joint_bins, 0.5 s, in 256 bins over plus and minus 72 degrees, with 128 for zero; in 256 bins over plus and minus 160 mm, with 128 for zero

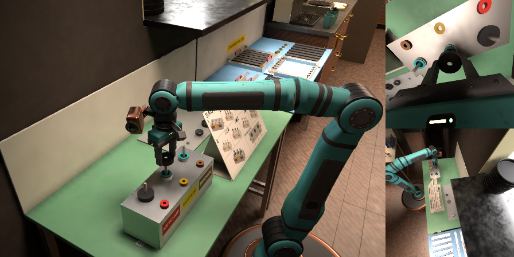R joints -28 -15 109 0 86 37, 456 206 1009, 0 0 -100, 16 99 0, 52. Base. Camera -27 892 1666, 41 -73 -54, -86 -51 3

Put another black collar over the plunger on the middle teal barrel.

128 128 132 128 124 128 99 128 128 128
